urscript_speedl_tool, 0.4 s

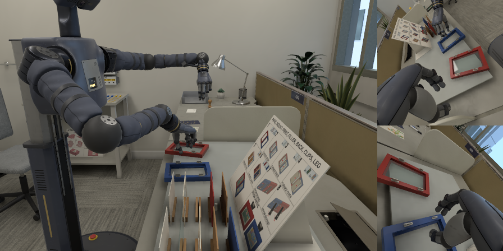R -19 409 1030, 12 98 13, 64 -18 75, 37, tips 15 22 124, 24 73 125, 6 74 125, -10 40 66, -21 39 59. L 65 275 1437, 0 100 0, -5 0 100, 32, tips 15 -23 124, 24 -70 125, 7 -71 126, -10 -40 66, -21 -39 59. Base. Camera 541, 0 29 96, 100 1 0

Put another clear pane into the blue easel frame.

speedl(in_tool([-0.156, -0.171, -0.049, 0.04, -0.07, 0.42]), a=5) # right
rq_move(162) # right
set_thumb([0.000, 0.004, -0.003]) # right
set_index([0.000, -0.006, 0.000]) # right
set_middle([0.000, -0.008, 0.000]) # right
set_ring([0.000, 0.003, 0.000]) # right
set_little([0.000, 0.000, 0.000]) # right
speedl(in_tool([0.000, 0.000, 0.000, 0.00, 0.00, 0.00]), a=5) # left
rq_move(170) # left
set_thumb([0.000, 0.000, 0.000]) # left
set_index([0.000, 0.000, 0.000]) # left
set_middle([0.000, 0.000, 0.000]) # left
set_ring([0.000, 0.000, 0.000]) # left
set_little([0.000, 0.000, 0.000]) # left
set_base([0.000, 0.000, 0.000])
